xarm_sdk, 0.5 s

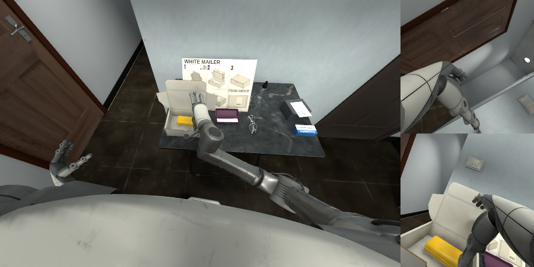R 559 123 168, 51 39 -77, 79 16 60, 104, tips 6 -39 115, 25 141 114, 6 139 116, -11 138 113. L 282 548 186, 94 -29 17, -29 -96 -3, 104, tips 9 10 133, 25 -112 135, 7 -113 135, -11 -113 131. Base. Camera 120 14 701, 52 8 -85, 16 -99 0
right.set_servo_cartesian([559.5, 123.5, 167.9, 142.2, -13.0, 111.2])
right.set_gripper_position(850)
right.move_thumb(5.7, -38.9, 115.0)
right.move_index(25.1, 140.8, 113.8)
right.move_middle(6.3, 139.1, 115.8)
right.move_ring(-11.4, 138.5, 113.1)
left.set_servo_cartesian([281.6, 548.2, 185.7, -11.5, -80.0, 174.4])
left.set_gripper_position(850)
left.move_thumb(8.8, 9.9, 133.1)
left.move_index(24.9, -112.5, 134.8)
left.move_middle(6.5, -112.5, 135.3)
left.move_ring(-11.4, -113.2, 131.3)
base.move(0.0, 0.0, 0.0)

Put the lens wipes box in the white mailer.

right.set_servo_cartesian([570.4, -1.1, 156.9, 144.3, -2.0, 122.4])
right.move_thumb(6.9, -26.0, 125.5)
right.move_index(25.1, 125.3, 127.7)
right.move_middle(6.4, 124.0, 128.6)
right.move_ring(-11.3, 125.2, 123.9)
left.set_servo_cartesian([281.8, 546.7, 186.6, -12.1, -80.0, 175.0])
base.move(-0.1, 0.1, 0.0)
